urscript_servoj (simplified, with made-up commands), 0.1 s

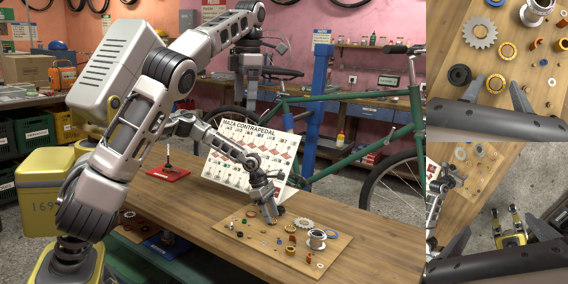R joints 150 -12 -132 40 -15 111 -138, 403 26 497, 0 0 -100, 0 -100 0, 110. L joints 92 42 -117 75 -73 39 -17, 589 226 38, 33 -31 -89, -68 -74 0, 53. Torso joints 408. Base. Camera 167 -807 661, 18 94 -31, 98 -18 3
right: servoj([2.6231, -0.2094, -2.3006, 0.6916, -0.2697, 1.9355, -2.4081])
right: rq_move(0)
left: servoj([1.6082, 0.7317, -2.0494, 1.3098, -1.2670, 0.6859, -0.2965])
left: rq_move(133)
set_torso([0.408])
set_base([0.000, 0.000, 0.0000])

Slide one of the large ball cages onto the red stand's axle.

left: servoj([1.5962, 0.7280, -2.0483, 1.3024, -1.2684, 0.6780, -0.3006])
set_base([0.000, 0.000, -0.0002])
